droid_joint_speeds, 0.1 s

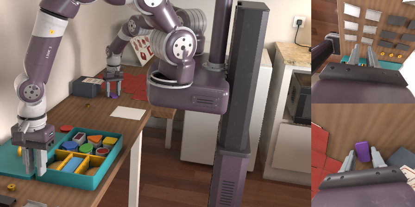R joints 41 87 14 33 0 46 8, 458 -533 16, 0 0 -100, 76 65 0, 47. L joints 38 36 35 89 -1 21 -128, 360 423 148, -1 0 -100, 100 -1 -1, 24. Torso joints 820. Base. Camera -76 1163 669, 16 -92 -37, -98 -20 6

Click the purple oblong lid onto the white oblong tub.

[0.00, 0.05, -0.03, -0.04, 0.00, 0.02, 0.00, 0.50, 0.00, 0.00, 0.00, 0.00, 0.00, 0.00, 0.00, 0.75, 0.000, 0.000, 0.000, 0.00]
